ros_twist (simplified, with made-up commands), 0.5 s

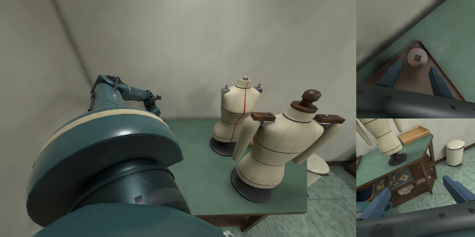R 320 -315 912, 57 71 -42, 75 -66 -9, 110. L 279 750 791, 26 5 -97, 20 -98 0, 58. Base. Head 61 37. Camera 72 76 1310, 39 70 -60, 87 -49 0

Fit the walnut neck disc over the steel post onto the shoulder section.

right_twist: {linear: {x: 0.000, y: 0.000, z: 0.000}, angular: {x: 0.00, y: 0.00, z: 0.00}}
right_gripper: {position: 0.110}
left_twist: {linear: {x: 0.009, y: -0.006, z: -0.060}, angular: {x: 0.00, y: 0.00, z: -0.03}}
left_gripper: {position: 0.058}
cmd_vel: {linear: {x: 0.000, y: 0.000}, angular: {z: 0.000}}
head: {pan: 0.00, tilt: 0.00}
